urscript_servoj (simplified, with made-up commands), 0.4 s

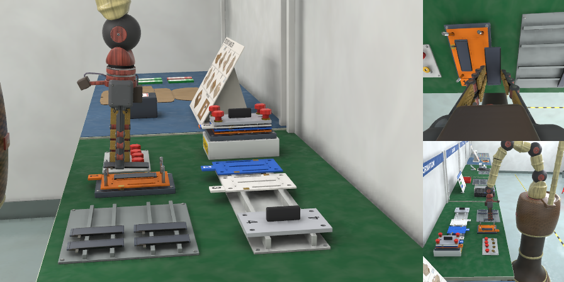R joints 3 18 52 96 6 17 -9, 447 -16 896, -7 3 -100, 0 -100 -3, 37. Torso joints 385. Base. Camera 469 -1563 1277, 12 97 -22, 99 -12 -2
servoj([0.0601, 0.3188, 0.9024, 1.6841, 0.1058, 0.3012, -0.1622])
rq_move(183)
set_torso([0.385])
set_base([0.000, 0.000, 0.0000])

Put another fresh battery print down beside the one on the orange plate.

servoj([-0.0410, 0.3914, 0.9051, 1.6108, 0.1956, 0.2987, -0.1480])
rq_move(198)
set_base([0.000, 0.000, 0.0002])
